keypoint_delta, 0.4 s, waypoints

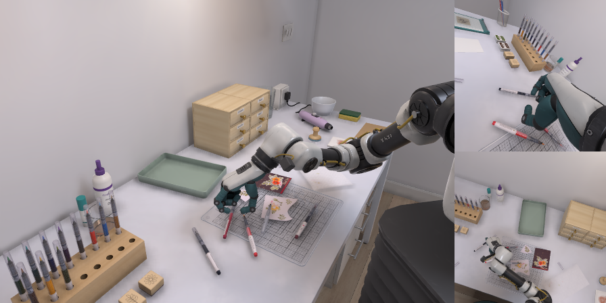R 22 538 667, -8 98 -19, -99 -11 -13, 13, tips 17 27 106, 17 67 107, 6 43 75, -10 40 66, -22 39 59. Camera 648, 0 47 88, 100 0 0

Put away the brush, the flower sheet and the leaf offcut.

R520531511499505542490504558t500500500i500500500m500500500r499500500l501500500
